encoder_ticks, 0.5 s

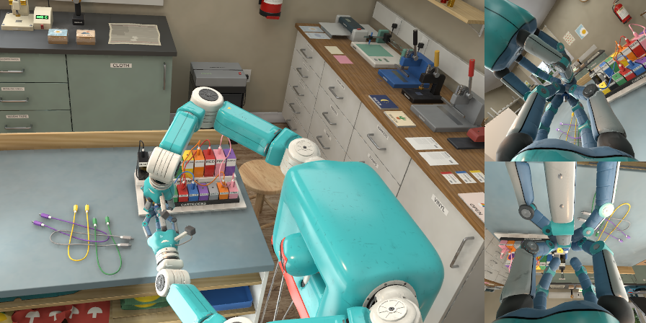R joints 88 63 -77 111 88 -107 106, 431 -310 235, 3 -41 -91, 74 -60 29, 29, tips 0 -22 123, 21 0 122, 0 20 123, -20 0 123. L joints 69 -3 -80 56 -134 -31 -68, 429 -283 218, 8 -96 25, -100 -8 0, 9, tips 0 9 123, 8 0 123, 0 -13 120, -12 0 124. Torso joints 510. Base. Camera 555 744 1123, -26 -78 -56, -96 24 12
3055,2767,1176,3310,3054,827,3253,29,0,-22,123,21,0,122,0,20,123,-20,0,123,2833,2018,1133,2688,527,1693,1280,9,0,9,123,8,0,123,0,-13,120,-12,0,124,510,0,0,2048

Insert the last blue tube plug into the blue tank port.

2939,2960,1267,3259,3288,1100,2999,34,0,-24,123,23,0,123,0,23,123,-23,0,123,2834,2018,1134,2690,528,1694,1279,0,0,2,118,-3,0,117,-1,-9,118,3,0,116,510,0,0,2048
